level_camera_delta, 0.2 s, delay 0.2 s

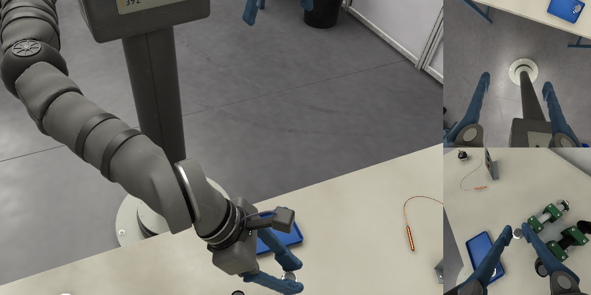R 109 594 287, 64 77 -6, -10 0 -100, 22. L 116 387 762, 0 100 0, -89 0 -45, 124. Camera 698, 0 72 69, 100 0 0

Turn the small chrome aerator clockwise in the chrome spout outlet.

R500501500500561500491 L500500500
